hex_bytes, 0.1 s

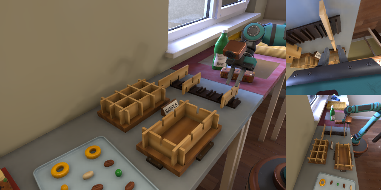R 375 426 819, -40 81 -42, 73 0 -69, 27. Camera 1488, -2 50 87, 100 4 0

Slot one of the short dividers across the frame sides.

7FD802804800800800C12
